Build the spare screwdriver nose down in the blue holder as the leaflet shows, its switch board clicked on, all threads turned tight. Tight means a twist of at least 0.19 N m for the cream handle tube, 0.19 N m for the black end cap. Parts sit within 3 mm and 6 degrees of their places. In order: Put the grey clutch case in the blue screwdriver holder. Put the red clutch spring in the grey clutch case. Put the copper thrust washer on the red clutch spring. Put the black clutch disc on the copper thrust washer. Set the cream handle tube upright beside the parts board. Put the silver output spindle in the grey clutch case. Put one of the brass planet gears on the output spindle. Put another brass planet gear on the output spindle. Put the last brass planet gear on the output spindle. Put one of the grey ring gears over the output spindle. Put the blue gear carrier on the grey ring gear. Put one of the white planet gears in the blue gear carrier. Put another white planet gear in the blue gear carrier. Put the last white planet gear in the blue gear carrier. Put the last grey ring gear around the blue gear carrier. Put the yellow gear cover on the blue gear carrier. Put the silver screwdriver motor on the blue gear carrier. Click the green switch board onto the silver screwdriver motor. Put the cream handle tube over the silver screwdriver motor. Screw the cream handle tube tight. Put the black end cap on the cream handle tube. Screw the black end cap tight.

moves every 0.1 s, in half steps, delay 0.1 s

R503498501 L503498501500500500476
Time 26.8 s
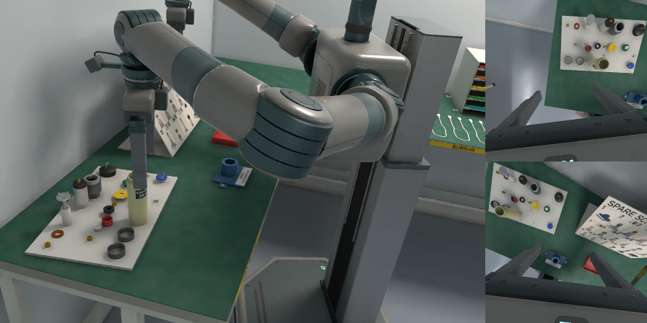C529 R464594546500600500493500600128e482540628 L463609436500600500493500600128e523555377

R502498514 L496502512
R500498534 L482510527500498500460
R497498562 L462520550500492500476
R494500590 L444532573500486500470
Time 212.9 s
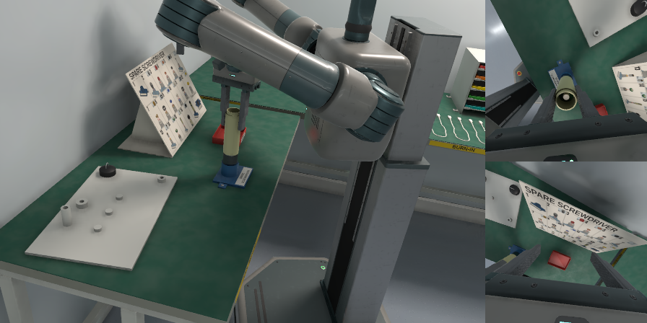C529 R460594606500600500493500600128e510553668 L507630539500600500424500565046e480541462

L500498500500646500500
L500498500500646500500e485542494
L502498499503646501500
L502498499503646501500
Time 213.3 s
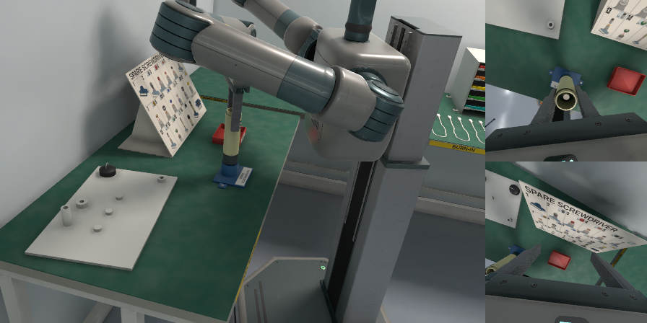C529 R460594606500600500493500600128e510553668 L507630539500600499499501600046e478548461

L502498499503646501500e488542496
L502498499500646500500
L502498499501646502500
L502498499503646501500e492536494
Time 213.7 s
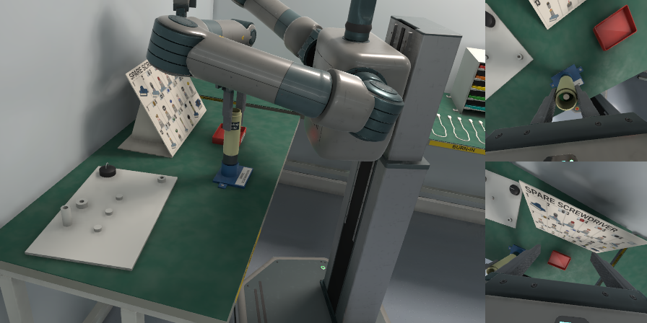C529 R460594606500600500493500600128e510553668 L507630539500600499575500567046e476555461

L502498499502638499500
L502498499502598499500
L502498499
L502498499501518502500
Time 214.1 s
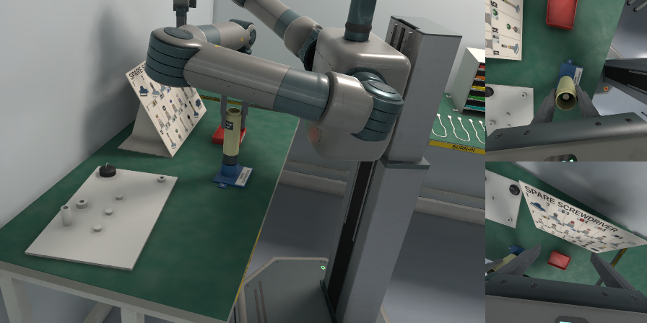C529 R460594606500600500493500600128e510553668 L506631539500600500600500502046e475559461

hold
hold
L502498499502500499510
L502498499502500499509
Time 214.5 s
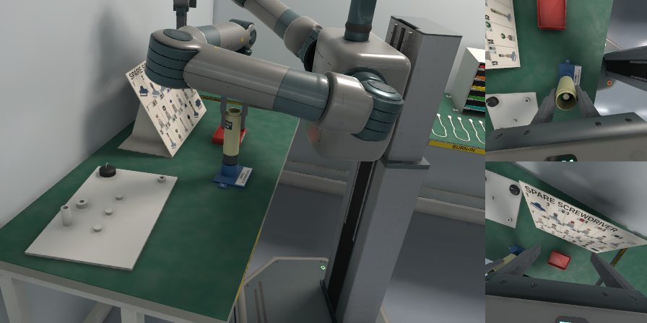C529 R460594606500600500493500600128e510553668 L507631539500600499600500497046e475559461

hold
L501498497501500502500
L503498497501492502500
L503498497500454500500
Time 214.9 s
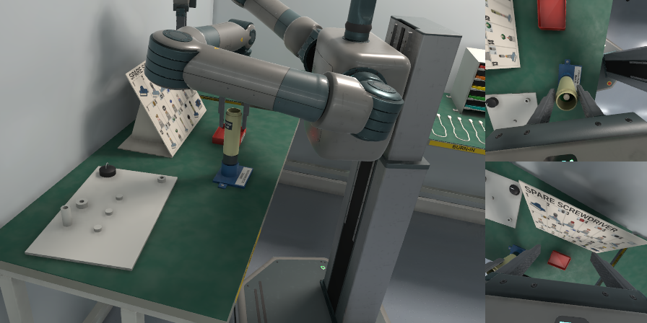C529 R460594606500600500493500600128e510553668 L506630539500600500600500498055e475559460

L504500499500408500500
L501498497500372500500e508466499
L502498499500358500500
L502498499500356500500
